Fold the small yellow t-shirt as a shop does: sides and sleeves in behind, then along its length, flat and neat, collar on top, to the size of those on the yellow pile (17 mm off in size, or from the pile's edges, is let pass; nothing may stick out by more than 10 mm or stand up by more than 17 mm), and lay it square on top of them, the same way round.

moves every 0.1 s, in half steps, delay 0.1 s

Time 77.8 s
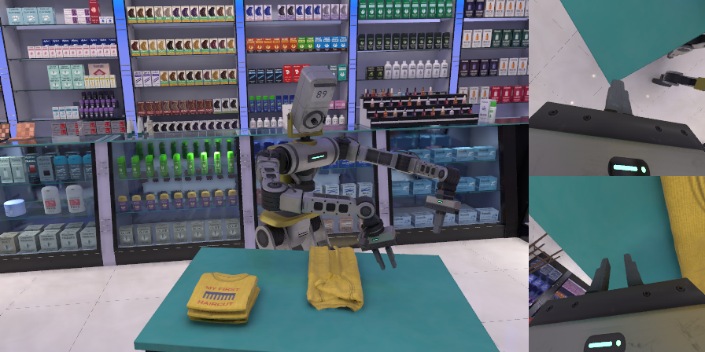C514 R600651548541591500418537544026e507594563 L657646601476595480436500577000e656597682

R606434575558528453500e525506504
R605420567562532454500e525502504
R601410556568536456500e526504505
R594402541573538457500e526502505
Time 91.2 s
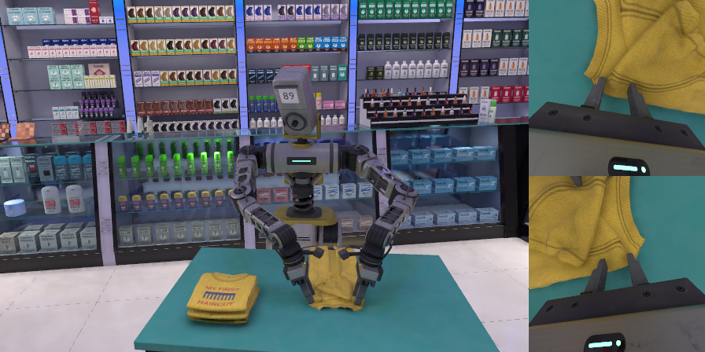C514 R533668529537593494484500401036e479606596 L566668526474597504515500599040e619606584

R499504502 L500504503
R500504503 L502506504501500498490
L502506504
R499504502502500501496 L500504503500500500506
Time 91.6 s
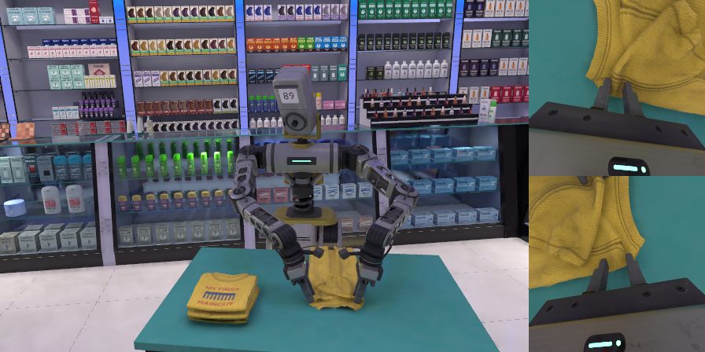C514 R533668530537593494484500401032e479606596 L566668526474597504515500599023e619606584

R500504503 L502504504
R500504503 L502504504
hold
R499504502500500500496 L500506503501500498495
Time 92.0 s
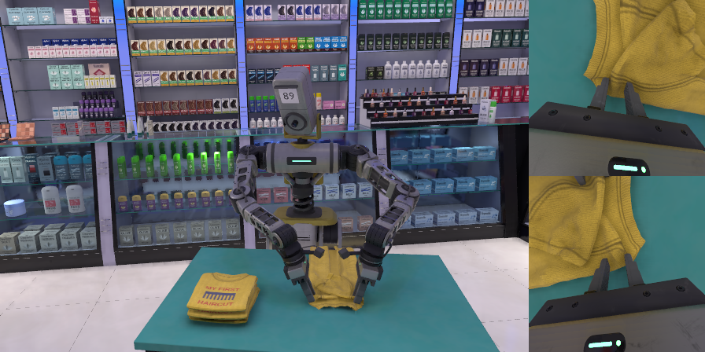C514 R533668530537593494484500401028e479606596 L566668526474597503515501599028e620606584

R500504503 L502506504
R499504504 L501504506
hold
R500504503500500500496 L502504504502500501496
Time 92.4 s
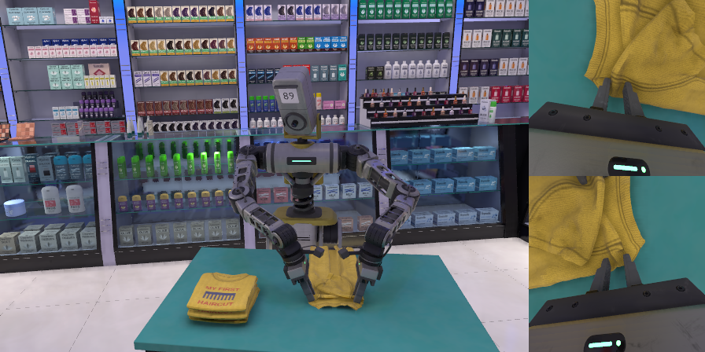C514 R533668531537593494484500401024e477607596 L566668527475597503515501599024e620606584

hold
R500504503 L502506504
hold
R500504503500500500495 L502504504501500498496
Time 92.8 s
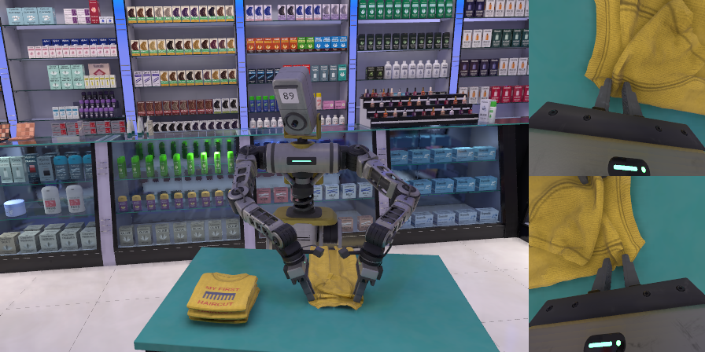C514 R533668531537593494484500401020e477607596 L566668527474596504515501599020e621606585

R500504503 L502506504
R500504503 L502506504
hold
R499504502502500501497 L502504504500500500495
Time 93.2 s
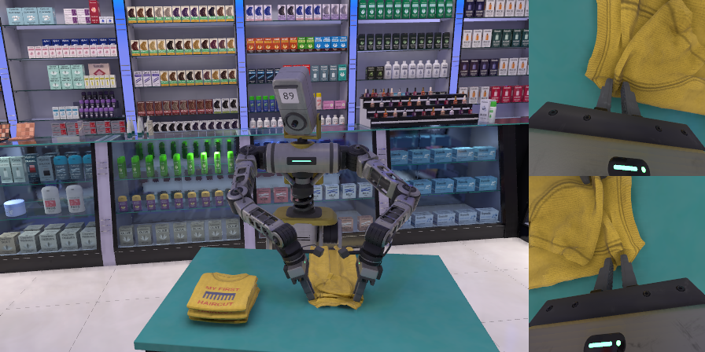C514 R533668532537593494484500401015e476607597 L567668528474597504515500599016e621606585

R500504503502498501497 L501504506
R500504503 L501506506
R500504503500500500500
R499504502500500500494 L502504504503500500494
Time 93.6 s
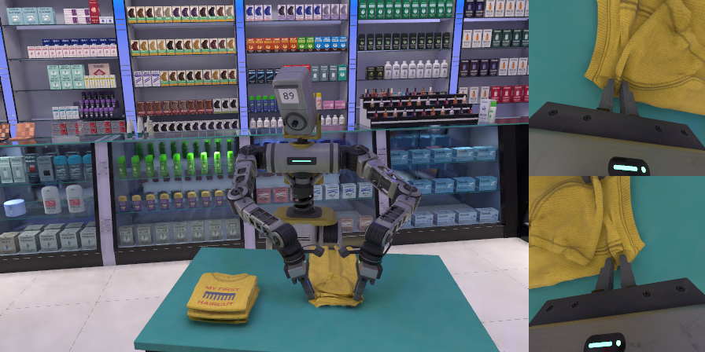C514 R533668532537593495485500401012e476607597 L567668528474597503515501599012e622606585

R500504503500500500494 L502506504503500500494
R500504503500500500495 L502506504
hold
R499504502
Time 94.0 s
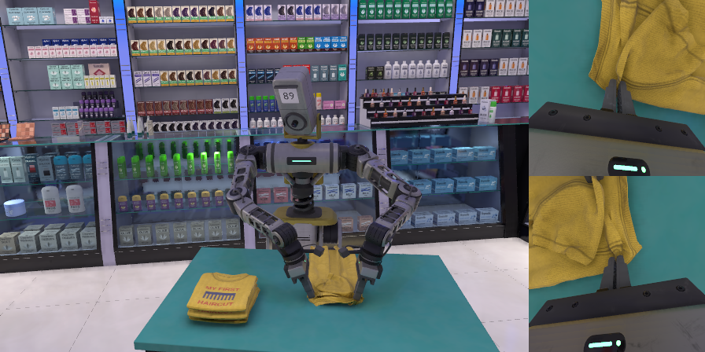C514 R533668533537593494485500401002e475608597 L567668529474596504515500599005e622606585

L500506503501500498490
hold
hold
hold
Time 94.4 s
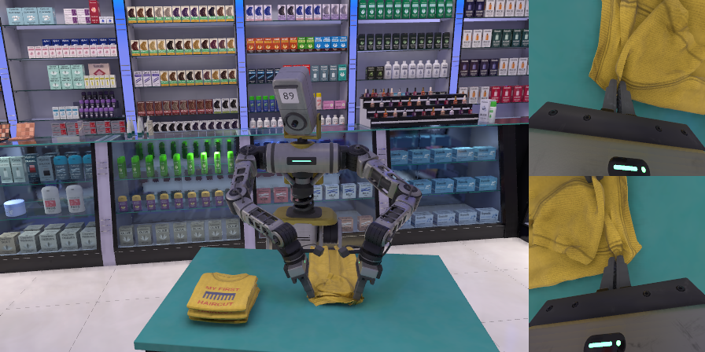C514 R533668533537593494485500401002e475608597 L567668529474597504515500599004e622606585

R499500502499500502500 L502502501500500500500
R499498502496500502500 L500498503497500500500
R500492500492500501500e480492500 L500492503492500501500e520492507
R500484503489500502500 L502486504487500500500e529490512
R501476506483500502500 L501478506483500502500e533488513
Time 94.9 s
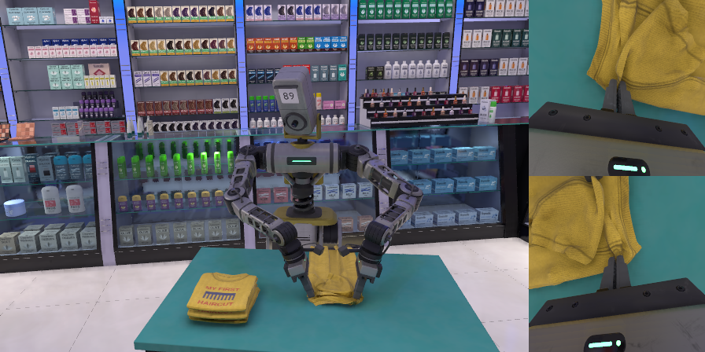C514 R533667533536593490485496401002e471606597 L567667529474597499515505599004e626605587

R501474508480500503500 L501474508480500503500
R501472508478500503500 L501472508479500504500
R503472510478500503500 L503472510479500504500
R502474511479500504500 L503474512479500504500
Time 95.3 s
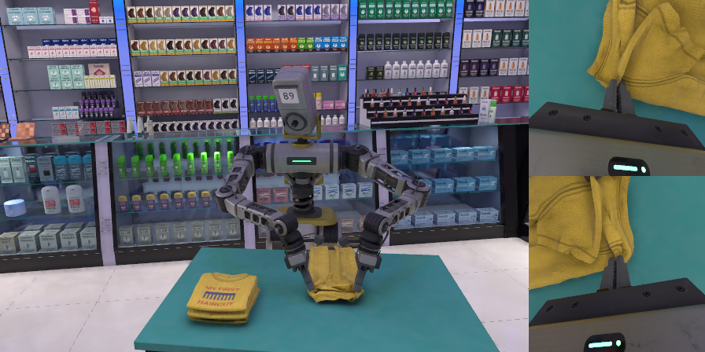C514 R534662535534591478485483403002e465605598 L567662531472595487515517597004e632603590

R502474517480500503500 L502474514478500503500
R504476518479500502500 L502476517478500503500
R503478520478500503500 L503478520478502503500
R503482520478500503500 L504482521479502504500
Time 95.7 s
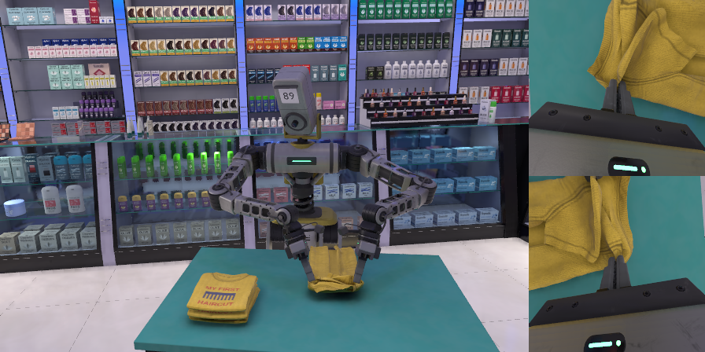C514 R534656538532587462485465407002e457604600 L568656534470591470514535593004e642602596

R504484521480500503500 L504486521479500504500
R503488522479500504500 L504488521480500503500
R503490522479500504500 L503488522479500502500
R503492525479500504500 L503490525478500503500
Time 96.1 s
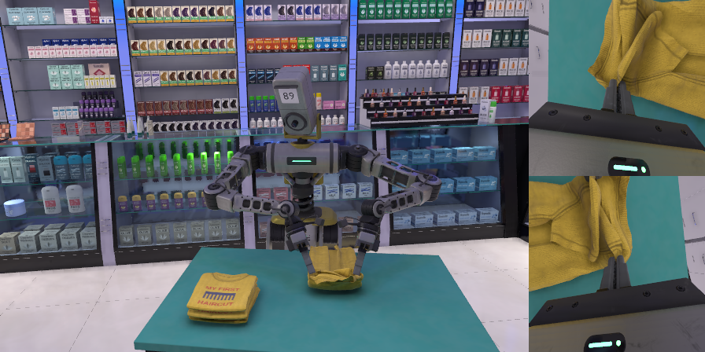C514 R535653542530582451487452413002e454604602 L568653538467585459514548587004e646601601

R505492526478500503500 L504490528478500503500
R504492528478500503500e490506507 L504492528479500504500
R504494528480500503500 L504494528479500504500
R503496525482500504500 L503496525480500503500
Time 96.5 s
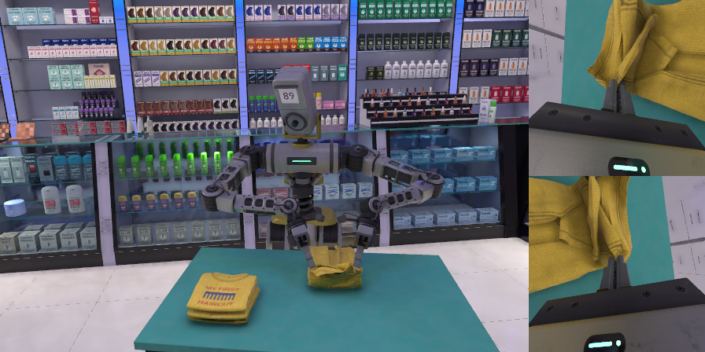C514 R536650549528572437488437423002e451606604 L569650545465575444512563577004e653601609

R503498522486500502500 L504498521486500502500
R502498514489500502500 L502498514492500501500
R501500508 L501498508494500501500
R502500504497500500500
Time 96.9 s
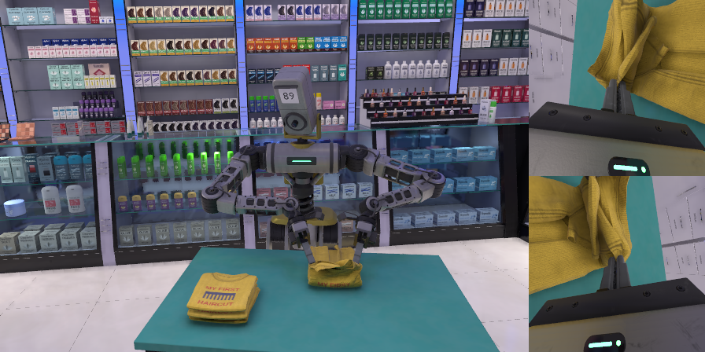C514 R536650553527566430489430429002e451608605 L570650549464569438511570571004e655602612

hold
hold
hold
hold
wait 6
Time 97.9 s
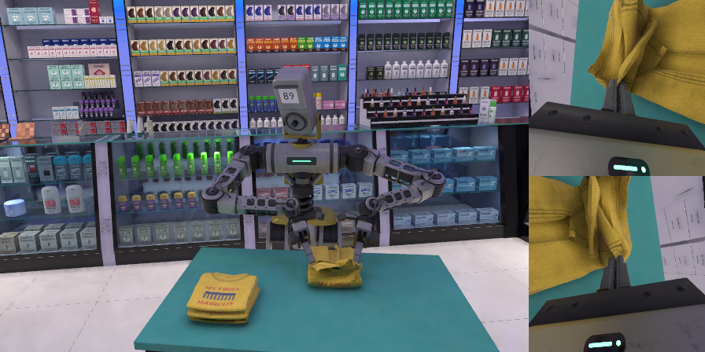C514 R536650553527566430489429430002e451609605 L570650549464569437511570570004e655602613

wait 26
B495500500
B483500500
B468500500
L501498506497500500500 B455500500
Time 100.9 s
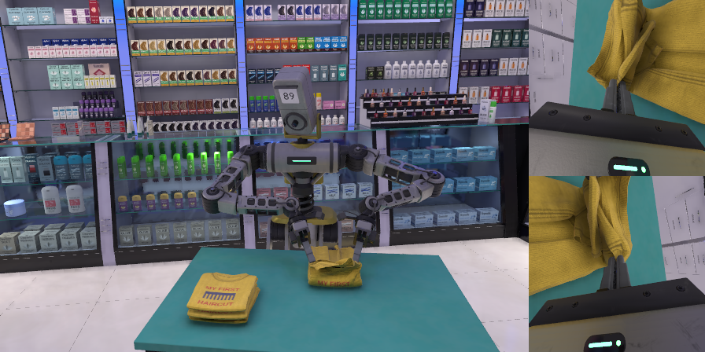C514 R537650557527566430489430430002e451609608 L571650553464569437511570570004e656602616

B446500500
B441500500
L500498500 B440500500
B444500500
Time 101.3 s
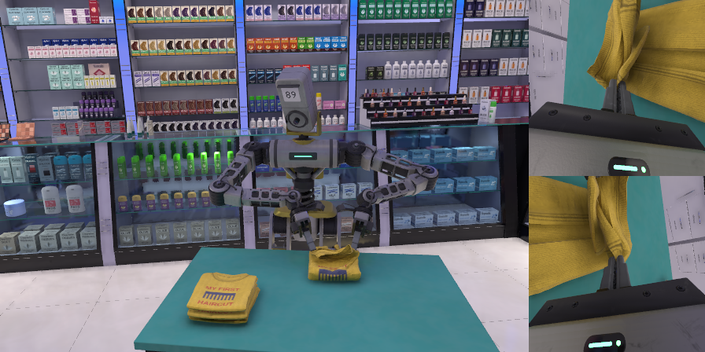C514 R541650584527566429489429430002e456609635 L575650580464568436511571570004e660602644

B452500500
B464500500
B479500500
hold
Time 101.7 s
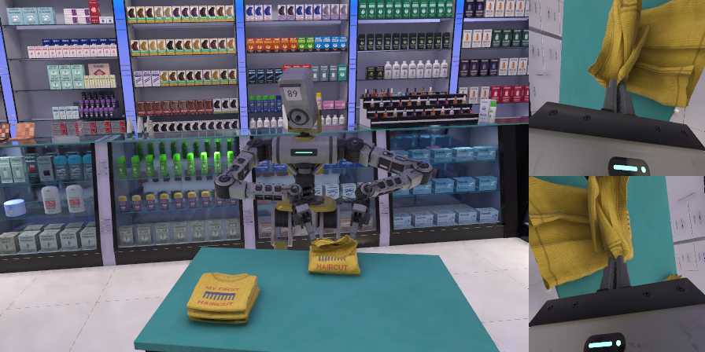C514 R544650600527565429489429430002e458609652 L577650597464568436511571569004e662602660

hold
hold
hold
hold
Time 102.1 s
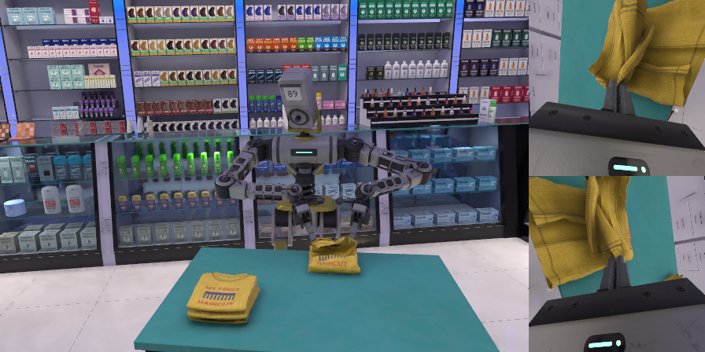C514 R544650600527566430489429430002e458609651 L577650596464568436511571570004e662602660

hold
hold
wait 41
R500502503497500500500 L500502503497500500500
R501504508494500501500 L501504506494500501500
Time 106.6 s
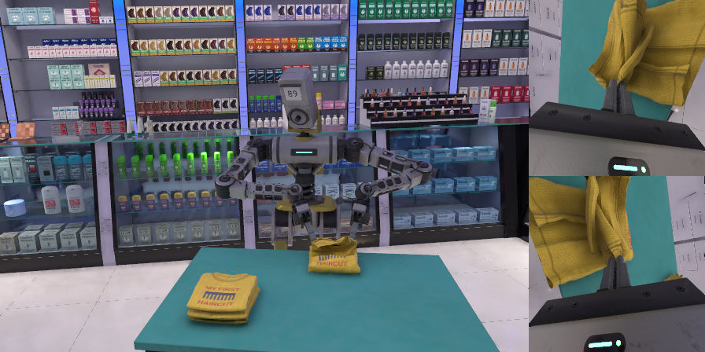C514 R544650600527565429489429431002e458609652 L577650596464568436511571569004e662602660

R502508514492500501500 L503510510492500501500
R502510517489500502500 L505512514490500503500
R502514517489500502500 L505514514489500502500
R502514517489500502500 L503514512489500502500
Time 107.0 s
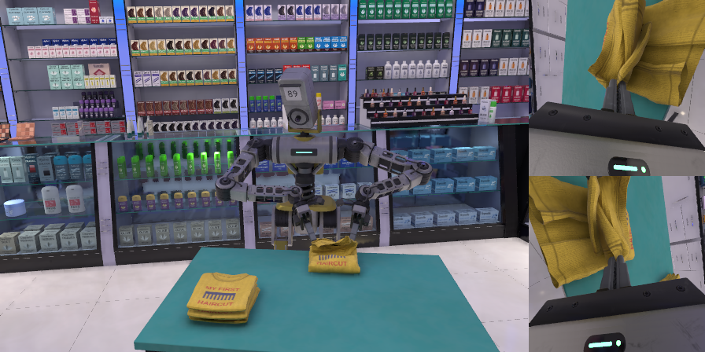C514 R544652603526561425490425435002e458611653 L578652598463563432510575565004e663603662

R504514515489500502500 L503516512489500502500
R504514515488500503500 L504516511486500502500
R502514514488500503500 L503516510486500502500
R502516514487500500500 L503516510489500502500
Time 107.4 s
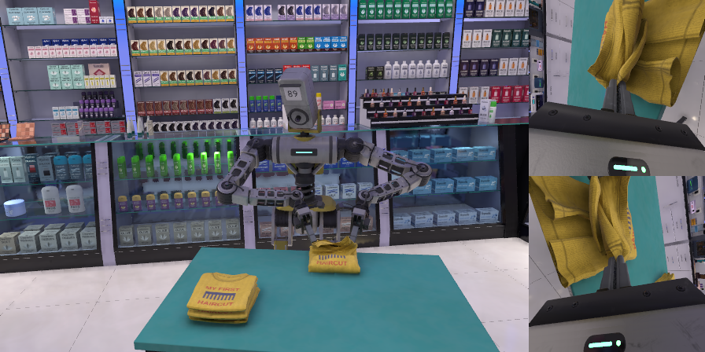C514 R545655606525555420491419442002e459616654 L578655601462556427509581558004e664605666

R502518514487500500500 L503516510489500502500
R502518514488500503500 L503516510489500502500
R502518511488500503500 L502518507488500503500
R500518510487500500500 L501518506488500503500
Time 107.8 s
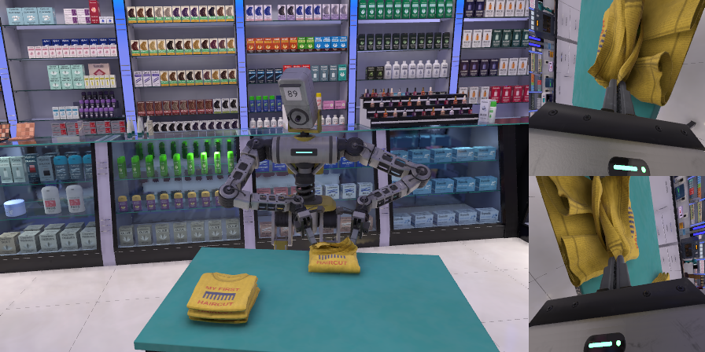C514 R545658609525548416493414449002e460620657 L579659603461550422508586551004e665608668

R500520510489500502500 L501518506487500500500
R501520506488500503500 L501518506487498500500
R502522504489500502500 L500520503488498503500
R500520503489500502500e509512504 L500518503489500502500
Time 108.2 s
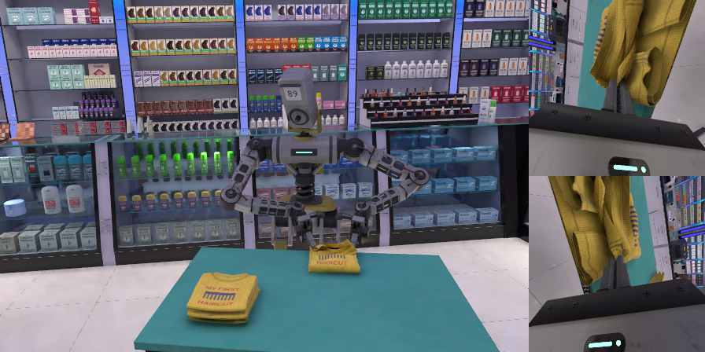C514 R545663611524539411494409458002e462625660 L579663604461540417506591541004e663613671

R500516503492500501500 L500514503492502501500
R500510500493500500500 L500510500494500501500
L500506500
hold
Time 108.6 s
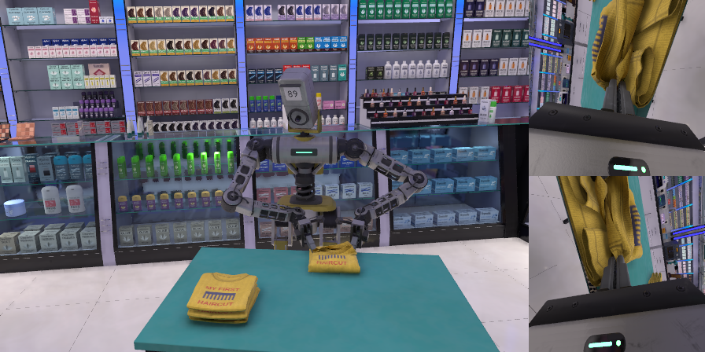C514 R545666611524534409494407463002e463627660 L579665604461536416506593537004e663616672

R500502500 L501502498500500500500
hold
L500502500
hold
hold
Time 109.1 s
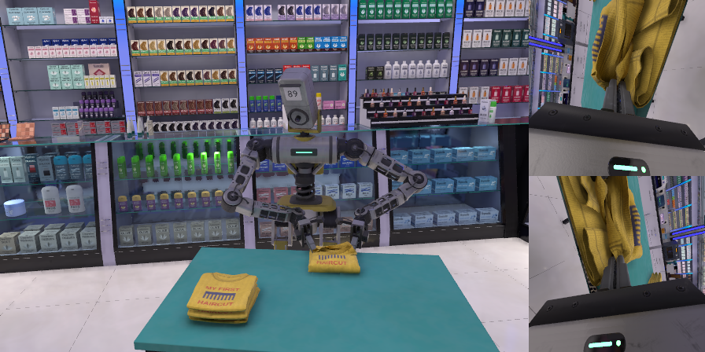C514 R545666611524534409494407463002e463627660 L579665604461536415506593537004e663616672

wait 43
R500502500
R500504500 L501504498
L502504501
R500504503
R501504506 L502504504
R501504508502500501500 L502504507
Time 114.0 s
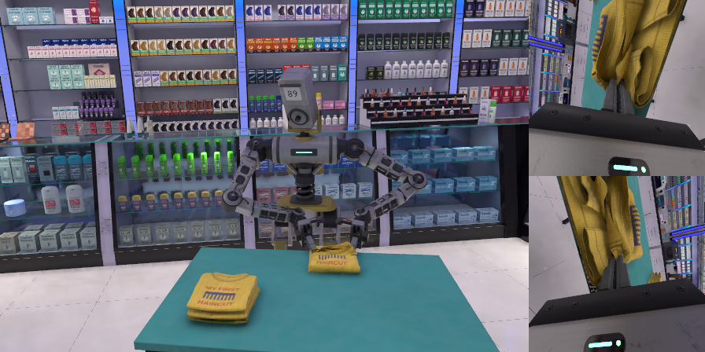C514 R545666611524534409494407463002e463627661 L579666604460536415506593537004e663616673

R500504510 L503504510
R502504511 L502504511
R502502511 L502504511
R503502512 L503504512
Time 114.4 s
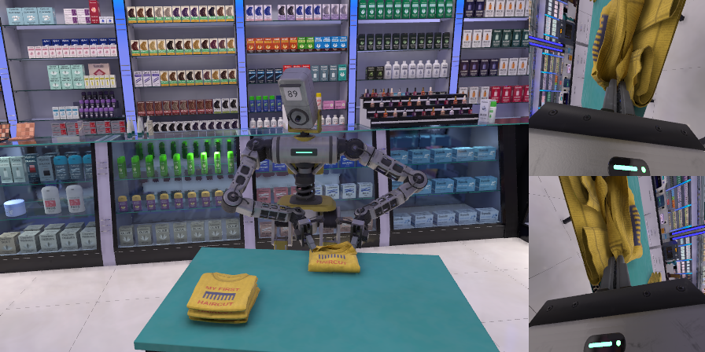C514 R546666613524534409494407463002e463628661 L579666606460536415506593537004e663615674

R502504511 L502502511
R501504508 L503502510
R501502506 L502504507
R501502506 L501504506
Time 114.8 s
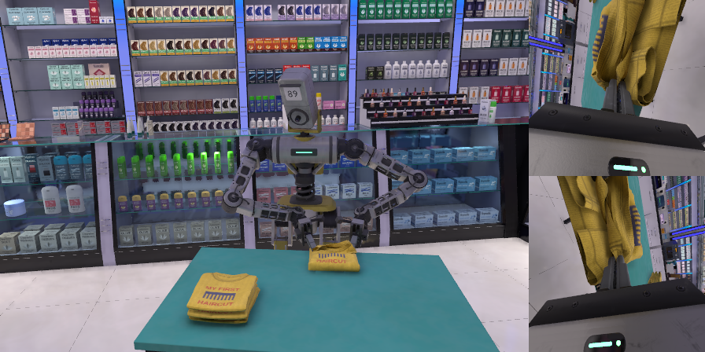C514 R546666615524534409494407463002e463628661 L580665608460536415506593537004e664615674

hold
hold
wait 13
R500498500 L502498501
R500492500500500500528 L502492501501500498526
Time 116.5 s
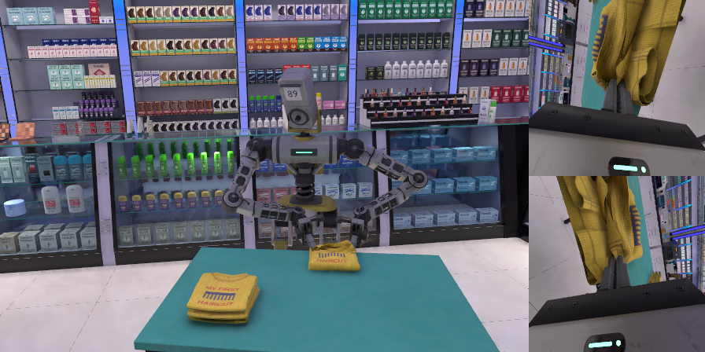C514 R546666615524535409494407463002e463628662 L580665608461536415506593537004e664615674

R500488500 L500488500500500500500
R500492503 L500492503
R500500503 L500500503
R499496502 L502496501
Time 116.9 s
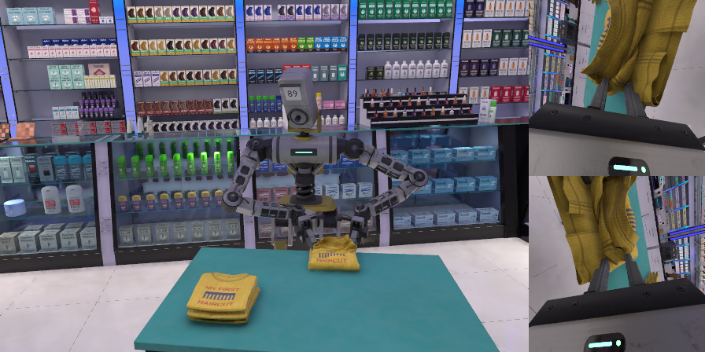C514 R546663615524533409494407464029e463628661 L580663608460535415506593536029e664614674

R500494500 L500492500
R500490500 L500490500
R502492501 L500490500
R500494503
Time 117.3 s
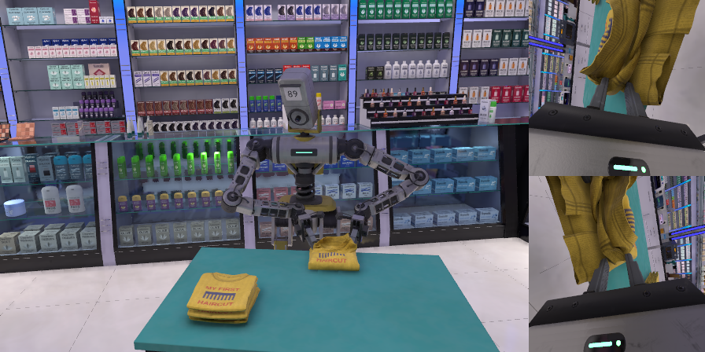C514 R546661615524535409494407463030e462627661 L580661609460536415506593537030e665613674

L500496503
R502496501 L500496503
Re502494494
hold
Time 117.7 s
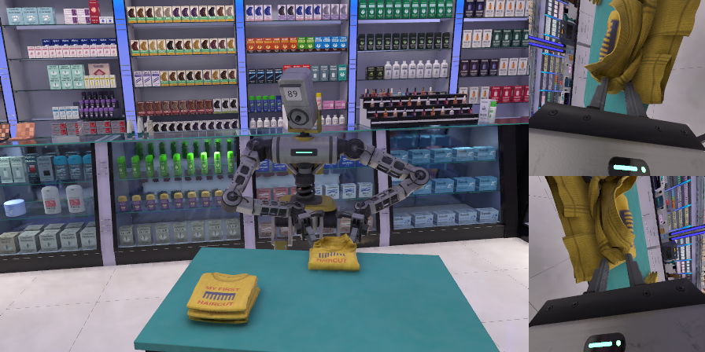C514 R546660616524535409494407463030e462627661 L580660609461536415506593537030e665612675

hold
hold
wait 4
B497500500
B485500500
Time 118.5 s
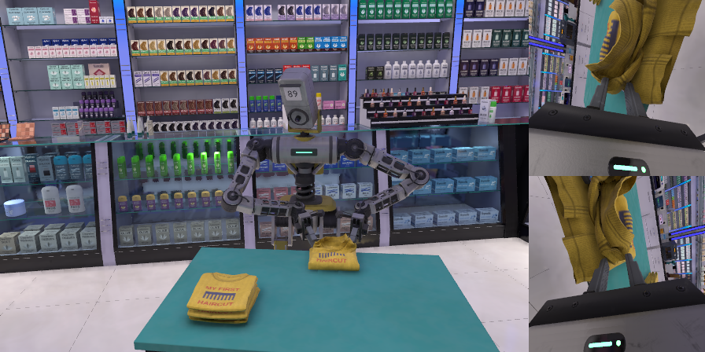C514 R546660616524535409494407463030e463626660 L580660609461536415506593537030e665612674

B469500500
B456500500
B452500500
B458500500
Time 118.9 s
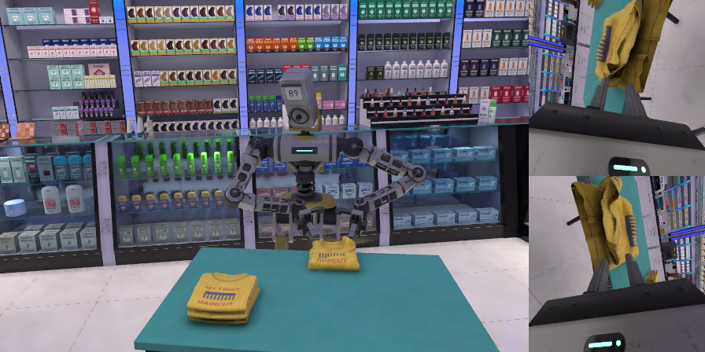C514 R549660632524534409494407463030e465626676 L582660626460536415506593537030e668612691

B473500499
hold
hold
R500502497
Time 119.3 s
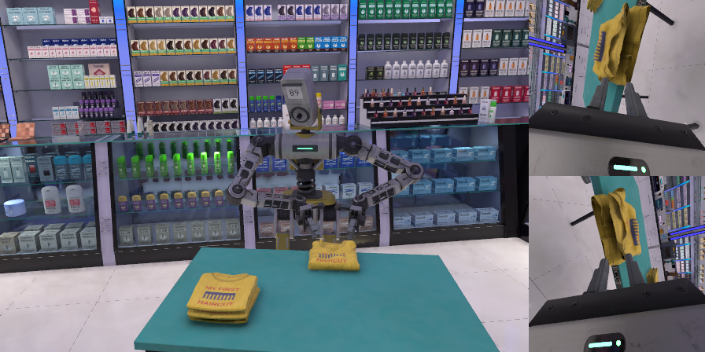C514 R550660639524535409494407463030e466627684 L583660632460536416506593537030e669612698

hold
hold
hold
hold
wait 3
